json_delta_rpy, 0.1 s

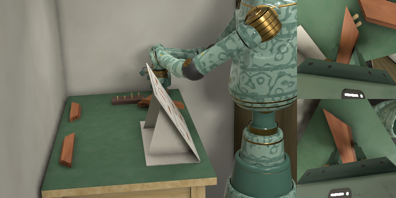R 481 -261 20, -1 0 -100, -93 38 1, 44. L 452 -60 51, 0 0 -100, -39 -92 0, 44. Base. Camera 240 1931 765, 13 -94 -33, -99 -12 -5

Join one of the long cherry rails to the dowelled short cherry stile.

{"right": {"position": {"x": -0.4, "y": 0.2, "z": 0.0}, "grip": 0.31}, "left": {"position": {"x": 3.3, "y": -0.3, "z": -6.7}, "grip": 0.31}}
